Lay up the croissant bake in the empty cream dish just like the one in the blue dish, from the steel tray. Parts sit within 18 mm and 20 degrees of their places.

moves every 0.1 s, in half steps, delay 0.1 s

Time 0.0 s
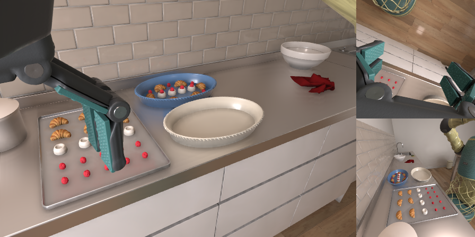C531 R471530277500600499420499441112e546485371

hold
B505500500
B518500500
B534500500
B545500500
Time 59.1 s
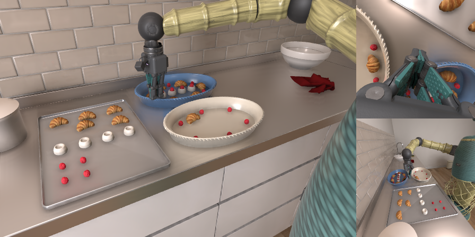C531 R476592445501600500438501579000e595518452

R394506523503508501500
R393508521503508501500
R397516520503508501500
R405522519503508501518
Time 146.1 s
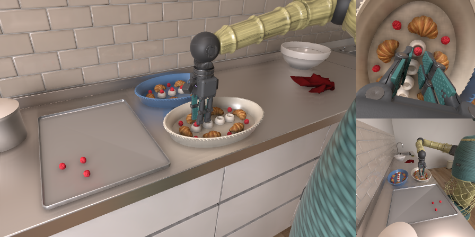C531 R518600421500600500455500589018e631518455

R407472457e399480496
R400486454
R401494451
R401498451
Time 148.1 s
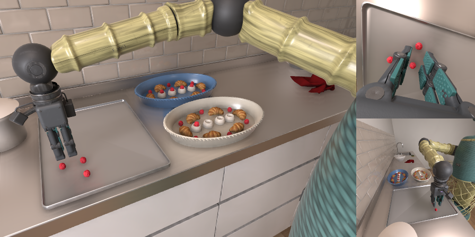C531 R423599373501600500455501589026e532521419

R501500502
hold
R500504500
R500522500
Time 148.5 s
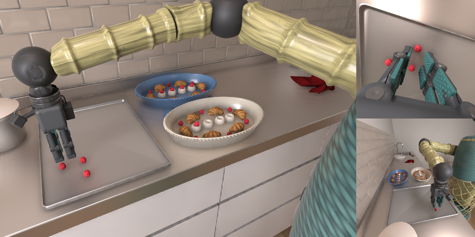C531 R422600373501600500455500589026e532522419

R500542500
R500548500
R500540500
R500522500
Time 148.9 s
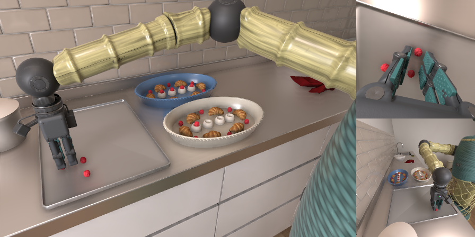C531 R422607373501600500455501589026e531526419

R500510500
hold
hold
R502500499500500500490
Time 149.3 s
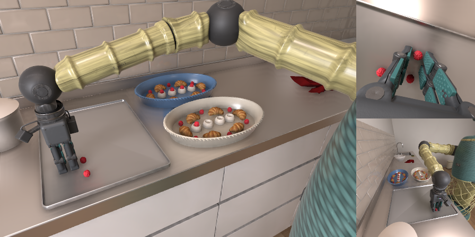C531 R422610373500600500455500589026e530527419

hold
hold
hold
R500494500
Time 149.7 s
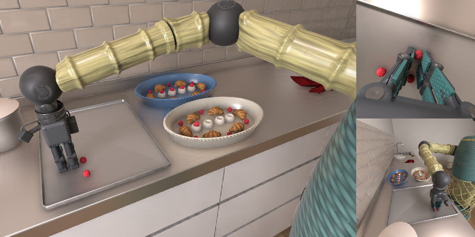C531 R422610373500600500455500589016e531527419

R500474500
R505448503
R527432512
R553430526
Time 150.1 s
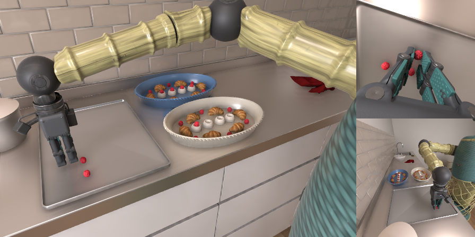C531 R423603373500600500455500589016e532524419

R579446539
R594466546
R601486550
R602494552
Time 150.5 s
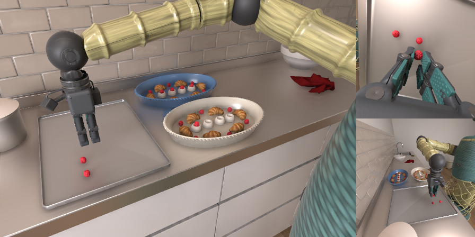C531 R440593382500600500455500589016e546516429

R601500550
R603500549
R603500549e600498546
R603500549e603502543
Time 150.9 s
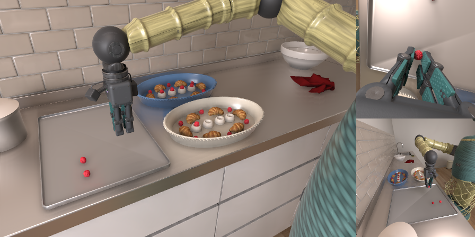C531 R462592393500600500455500589016e567512441

R601502550e606502538
R601502550e606502532
R603500549
R603500549
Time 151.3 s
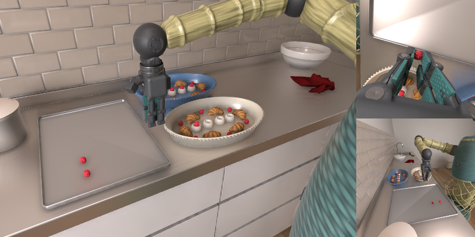C531 R484593404500600500455500589016e590513449

R601500550
R601502550e615512514
R601502550e617516509
R601502550e617516503
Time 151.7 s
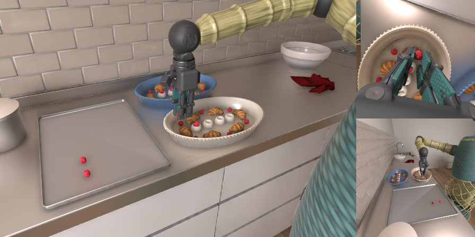C531 R505593415499600500455500589016e615514454

R603502549e617516496
R601502548e616518492
R596508548
R591514545
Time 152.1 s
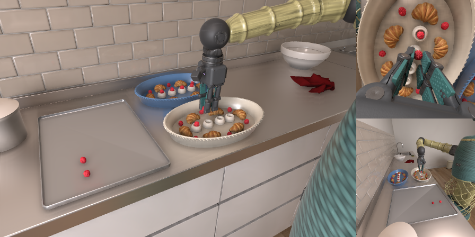C531 R527593426499600500455500589016e640517453

R570520533
R543522521
R518514509
hold
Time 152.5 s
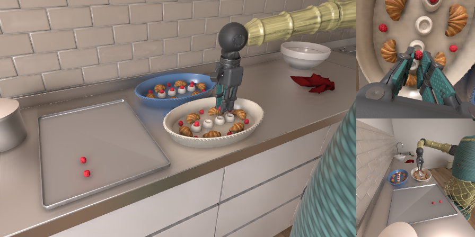C531 R540597433500600500455500589016e657522451

R500500500
hold
hold
hold
hold
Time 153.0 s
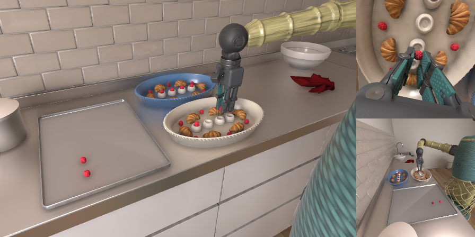C531 R540598433500600500455500589016e658522451

R499514498
R499530498
R499534498
R499526498
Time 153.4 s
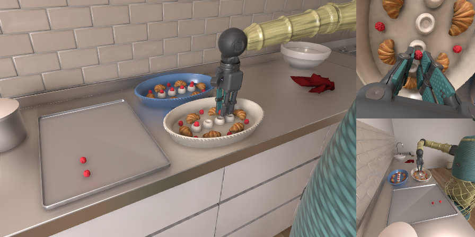C531 R540602433500600500455500589016e658523451

R497514499
R497506499500500500506
hold
hold
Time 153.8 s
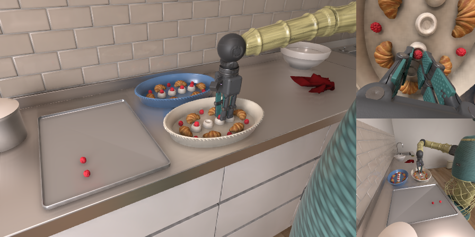C531 R540605433500600500455500589022e657524451

hold
R500496500e504508501
R500476500
R494454496500500500478
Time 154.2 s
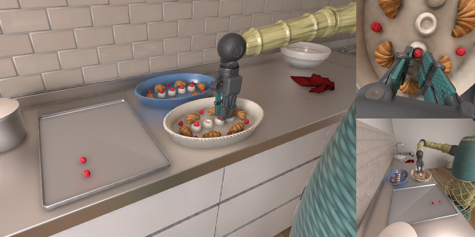C531 R540604433500600500455500589022e657525451

R467446477
R435452457
R414470445
R408486440e395476514
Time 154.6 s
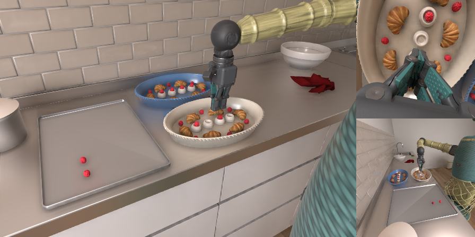C531 R531594427500600500455500589000e650519452

R408494440e387484511
R407498439e388484506
R405500439e386486501
R405500437e384488495
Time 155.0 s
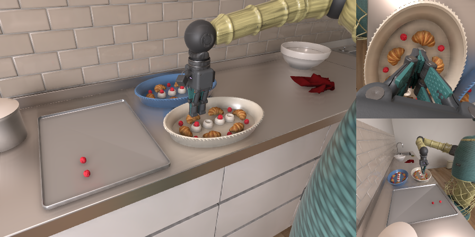C531 R512593414501600500455500589000e626514454

R405500439e389492491
R407500439
R408500440501500502500
R405500439
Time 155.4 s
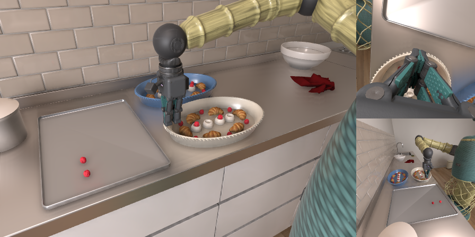C531 R492593400501600500455501589000e601512451

R407500439
R407500439e399502469
R408500440e399506464
R408502440501500502526e402506459
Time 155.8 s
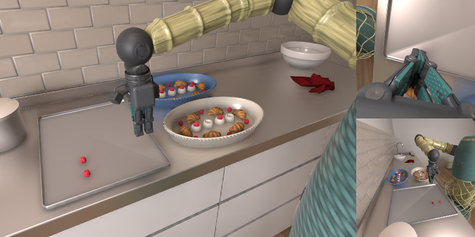C531 R472593387501600500455501589000e577511445

R407502439
R407506439
R411514444
R419522449
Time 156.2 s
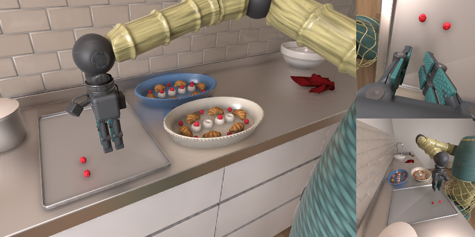C531 R452594373501600500455500589026e556512435

R441528463
R465528478
R487518494
hold
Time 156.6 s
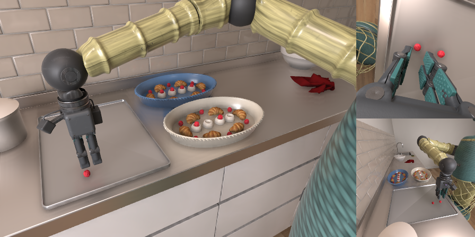C531 R441599366501600500455500589026e542516426

R501500502
hold
R500504500
R502522499
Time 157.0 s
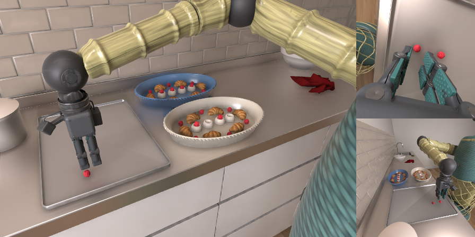C531 R441600366500600500455500589026e542516426

R502542499
R499548498
R499540498
R502524499
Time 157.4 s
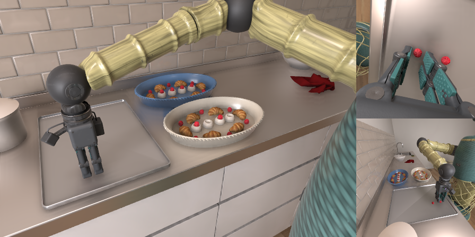C531 R441608366500600500455500589026e541520426

R502508499
R500502500
R500500500500500500490
hold
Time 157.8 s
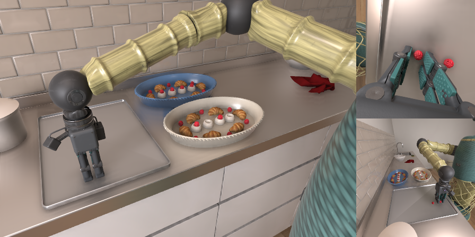C531 R441610366500600500455500589026e541521427

hold
hold
R500496500
R500474500
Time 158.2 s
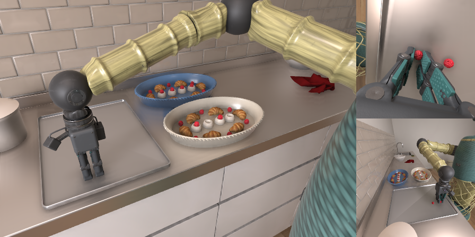C531 R442610366500600500455500589016e541521427

R503448503
R524432515
R551430531e560466533
R571446548
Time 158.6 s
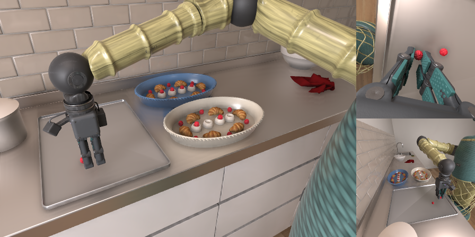C531 R445599368500600500455500589016e544516428

R585468558
R591486562
R593494563
R593500563
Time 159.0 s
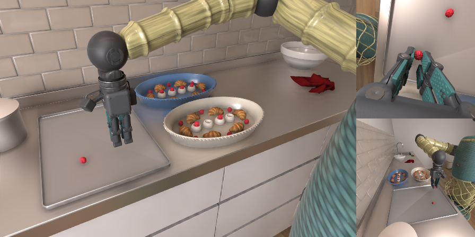C531 R463593381500600500455499589016e563511438

R596500565
R595500563e606508540
R593502561
R593504563499500498500
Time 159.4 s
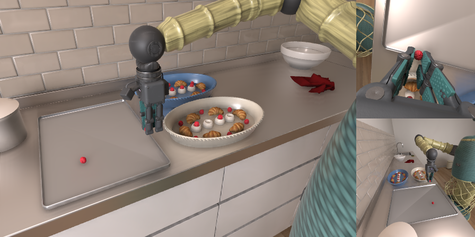C531 R483592394499600500455499589016e585511447

R593502563
R595500563
R595500563e615514514
R593502561e615518510
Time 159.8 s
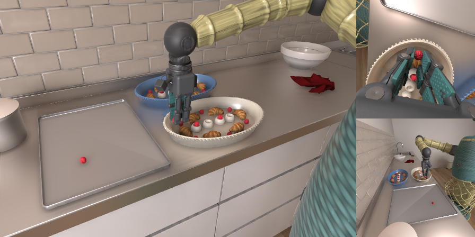C531 R503593408499600500455500589016e609512453

R593504561e611518503
R589508558e609520499
R584512556
R563520542499500498500
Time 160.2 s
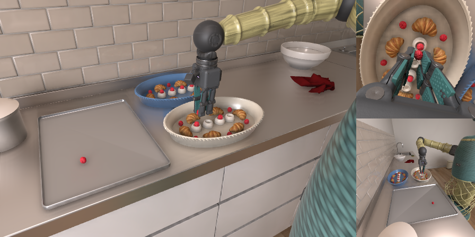C531 R522594422499600500455500589016e634516454

R538522525
R517514511
R503504503
hold
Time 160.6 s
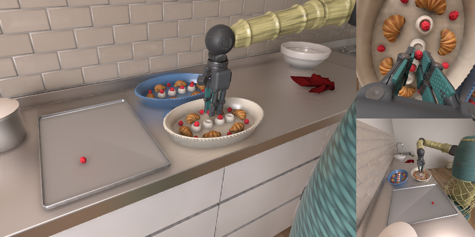C531 R529597427500600500455500589016e645520453

hold
R497516499
R497530499
R499534498
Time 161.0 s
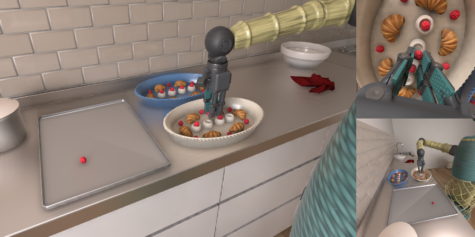C531 R529600427500600500455500589016e645520453

R499528498
R499516498
R499508498500500500506
hold
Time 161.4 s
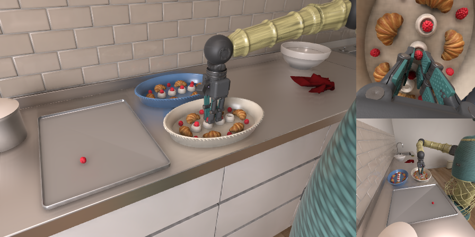C531 R529605427500600500455500589016e644522454

hold
hold
R498496501
R498474501
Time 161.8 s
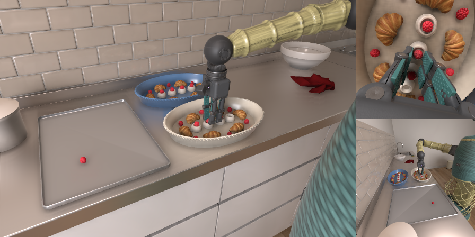C531 R529605427500600500455500589022e644522454

R492452496500500500478e499484496
R466446482e468478500
R434456467e427472504
R409472457e400470504
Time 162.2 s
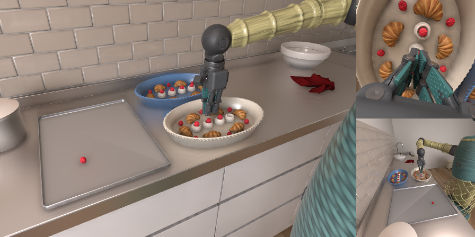C531 R525596424500600500455500589000e642519454

R402484453e389478502
R401494451e386484499
R401498451e386490494
R401500451e389492489
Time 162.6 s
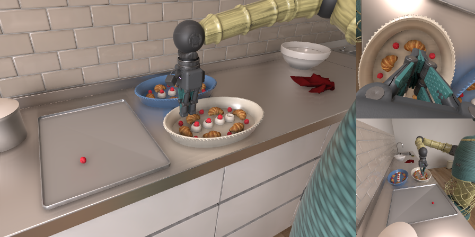C531 R504593414501600500455501589000e618514454

R401500451e392494486
R401500451e392496482
R401500451e393500477
R402500453e395502472
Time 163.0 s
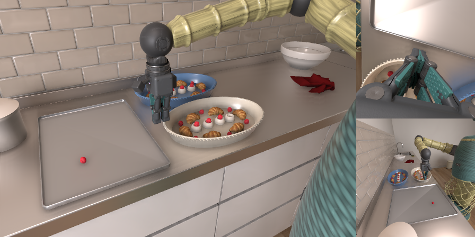C531 R483593403501600500455501589000e594512450

R402500453e398502467
R402500453e401504464
R402502453501500502526e402506459
R401504451e403510457
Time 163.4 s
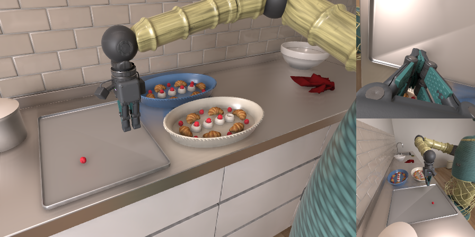C531 R462593393501600499455501589000e572513443

R401508451e406514454
R407512456e412516452
R414520459e419524454
R440528472
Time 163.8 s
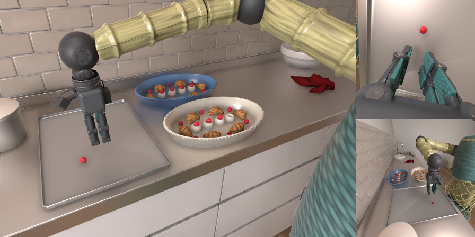C531 R441595383501600499455501589026e551515433

R465530484
R486520496
R497506499
hold
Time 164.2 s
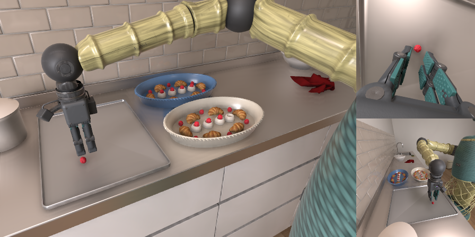C531 R434600379501600499455501589026e542520427

hold
hold
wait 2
R503500501
hold
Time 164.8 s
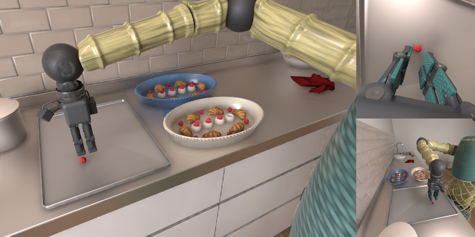C531 R434600379500600500455500589026e542520428

hold
hold
R499522498
R500544500502500499500
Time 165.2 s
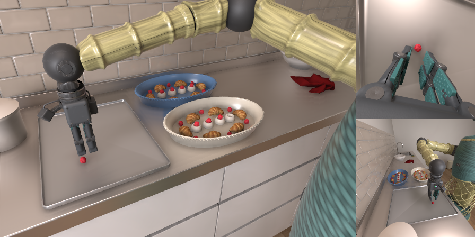C531 R435600379500600500455500589026e543520428

R498550501
R498540501
R501524497
R502510499
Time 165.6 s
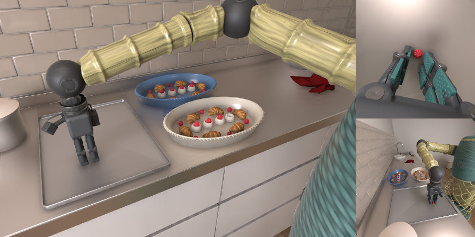C531 R434610380501600500455500589026e541524428

R500502500
hold
R500500500500500500490
hold
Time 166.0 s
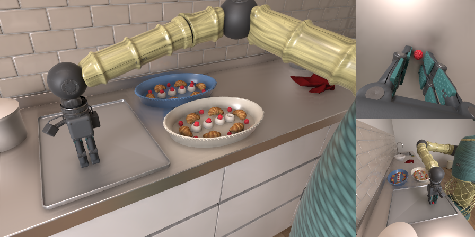C531 R435610379501600500455500589026e541525428

hold
hold
R500496500
R500476500
R504452501500502500500
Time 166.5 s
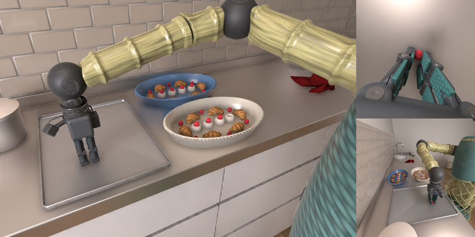C531 R435610380501600500455500589016e541525428

R524432509500514500500
R549428521500528500500
R573444534501536502500
R590466541500538500500
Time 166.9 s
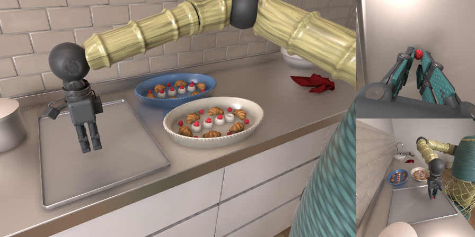C531 R440598382500600500464500593016e547517430

R598484545499538498500
R598494545499538498500
R600498544500538500500
R600498544500538500500e600488538
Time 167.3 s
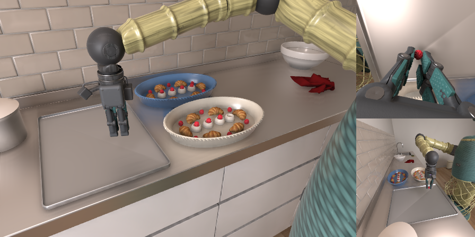C531 R459593391500600500491500600016e567509439

R600500544499536498500
R602502546499538498500
R600500544499538498500
R600500544499538498500
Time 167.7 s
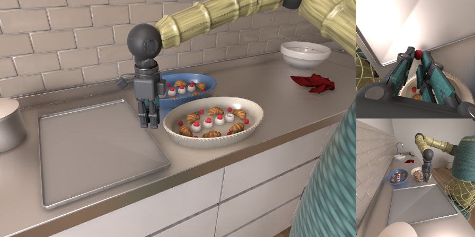C531 R481593401499600500519500598016e588506447

R600500544499536498500
R600502544499536498500e608502512
R598500545499538498500e609508510
R598500545499538498500
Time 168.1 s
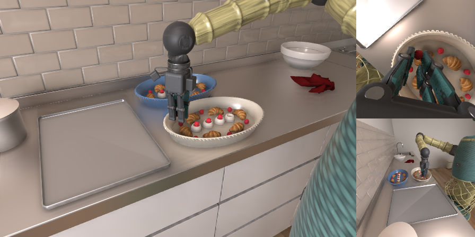C531 R502593411500600500545500589016e612505450

R600500544502538499500
R601500544502538499500
R599500542499536498500
R598504545499536498500e614524487
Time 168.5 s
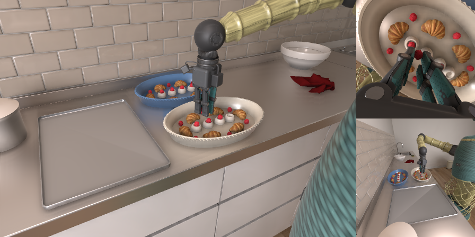C531 R523593420499600500568500573016e636506450

R595510544501536497500e607530485
R587514540501534497500
R564516527499526498500
R540520518499518498500
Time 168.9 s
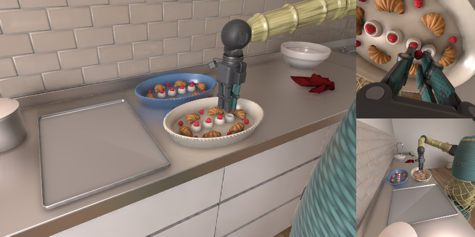C531 R543594430500600500585500553016e660511447

R518514509
R505506503
R499500498502502499500
hold
